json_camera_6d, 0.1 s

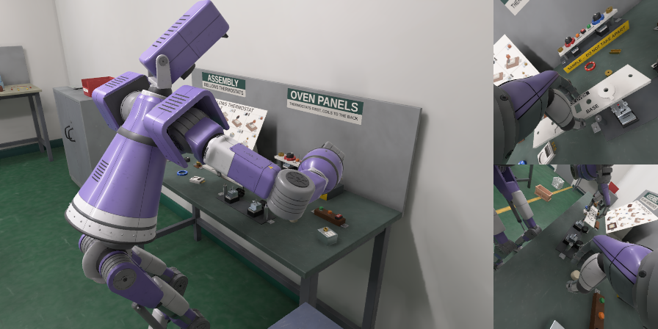R 169 130 1245, 0 93 38, -65 -28 70, 37, tips 15 21 124, 24 73 125, 6 73 125, -10 40 66. L -86 30 1523, 0 93 38, -76 24 -60, 47, tips 14 -16 124, 24 -78 125, 6 -78 125, -10 -43 55. Base. Camera 1493, 0 -93 -37
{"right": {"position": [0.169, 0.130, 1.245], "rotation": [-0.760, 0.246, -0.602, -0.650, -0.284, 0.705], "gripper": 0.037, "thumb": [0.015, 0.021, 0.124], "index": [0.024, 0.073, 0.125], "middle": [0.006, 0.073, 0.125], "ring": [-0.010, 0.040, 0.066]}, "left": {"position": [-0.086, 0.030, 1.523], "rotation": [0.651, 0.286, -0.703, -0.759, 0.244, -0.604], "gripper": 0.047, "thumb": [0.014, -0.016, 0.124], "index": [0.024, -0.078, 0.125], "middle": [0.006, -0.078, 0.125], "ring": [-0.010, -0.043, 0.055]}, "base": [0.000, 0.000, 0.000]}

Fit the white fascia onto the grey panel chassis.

{"right": {"position": [0.169, 0.130, 1.245], "rotation": [-0.761, 0.247, -0.601, -0.649, -0.284, 0.705], "gripper": 0.037, "thumb": [0.015, 0.020, 0.124], "index": [0.024, 0.073, 0.125], "middle": [0.006, 0.073, 0.125], "ring": [-0.010, 0.040, 0.066]}, "left": {"position": [-0.086, 0.029, 1.524], "rotation": [0.651, 0.286, -0.703, -0.759, 0.244, -0.604], "gripper": 0.032, "thumb": [0.015, -0.037, 0.120], "index": [0.022, -0.069, 0.124], "middle": [0.006, -0.068, 0.123], "ring": [-0.010, -0.043, 0.056]}, "base": [-0.006, -0.026, 0.000]}
